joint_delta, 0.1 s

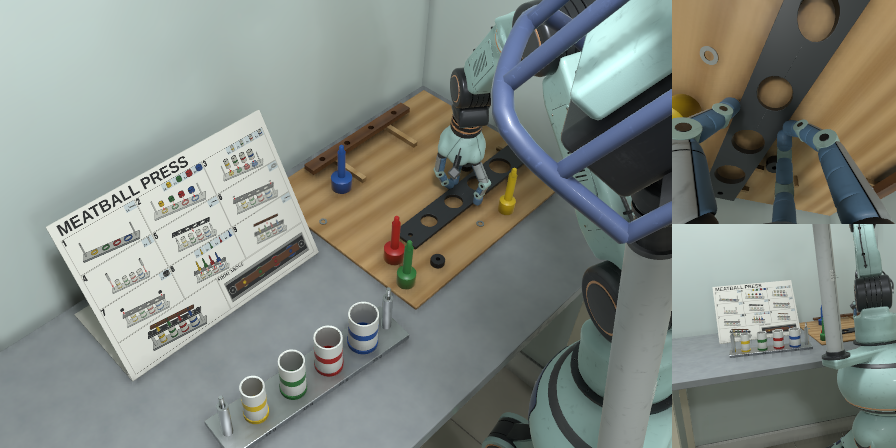R joints 37 32 105 12 32 -33, 387 -304 34, 7 -3 -100, 97 -22 7, 35, tips 0 -62 146, 5 4 147, -7 5 147. Torso joints 239. Base. Camera -61 787 1128, 39 -57 -73, -83 -56 0

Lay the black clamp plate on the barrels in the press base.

R500499501501499499485t500511500i491493495m509494495 B500500500
